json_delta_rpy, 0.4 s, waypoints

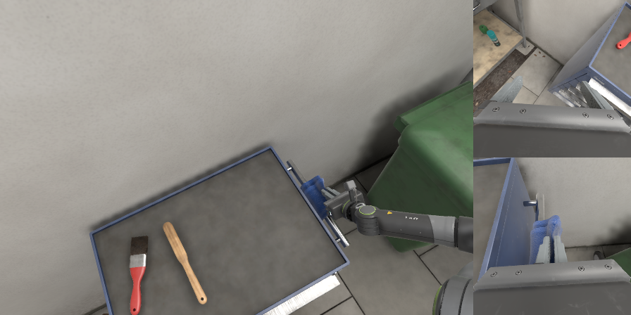R 250 -592 933, 54 -54 -65, -71 -71 1, 7. L 571 268 1062, 58 -29 -76, -25 -95 17, 110. Camera 342 -144 1906, 22 -44 -87, -95 -31 -8

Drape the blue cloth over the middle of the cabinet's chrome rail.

{"right": {"position": {"x": -1.6, "y": -2.0, "z": 0.2}, "rotation": {"roll": 0.1, "pitch": -0.1, "yaw": 0.2}, "grip": 0.18}, "left": {"position": {"x": 0.0, "y": -0.4, "z": 0.1}}}
